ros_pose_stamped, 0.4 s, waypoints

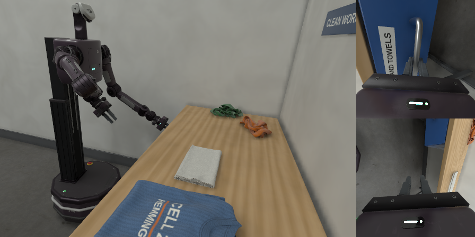R 294 -129 840, 71 -1 -70, 70 0 71, 24. L 642 190 672, 89 -16 -42, -41 7 -91, 14. Base. Camera 826 -1370 1372, -9 93 -36, 99 12 7
right_pose: {position: {x: 0.2935, y: -0.1289, z: 0.8401}, orientation: {x: 0.654, y: 0.652, z: 0.270, w: 0.273}}
right_gripper: {position: 0.0243}
left_pose: {position: {x: 0.6419, y: 0.1896, z: 0.6719}, orientation: {x: -0.541, y: 0.646, z: -0.414, w: 0.345}}
left_gripper: {position: 0.0139}
base: {forward: 0.0000, left: 0.0000, turn_left: 0.000}

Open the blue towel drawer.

right_pose: {position: {x: 0.2936, y: -0.1290, z: 0.8400}, orientation: {x: 0.654, y: 0.652, z: 0.270, w: 0.273}}
left_pose: {position: {x: 0.6379, y: 0.1905, z: 0.6718}, orientation: {x: -0.540, y: 0.647, z: -0.413, w: 0.346}}
left_gripper: {position: 0.0001}
base: {forward: 0.0002, left: -0.0001, turn_left: 0.000}
